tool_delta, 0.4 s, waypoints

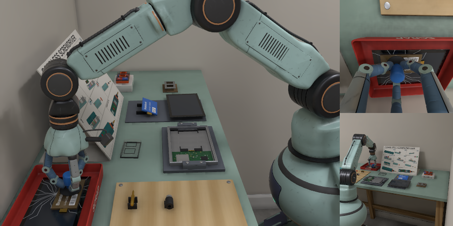R -234 496 629, -4 100 -7, -46 -8 -88, 17, tips 0 -16 144, 15 9 144, -14 9 144. Base. Camera 526, 0 45 89, 100 0 0

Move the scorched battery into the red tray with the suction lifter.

R501505503526500500509t500530480i464478468m536480468
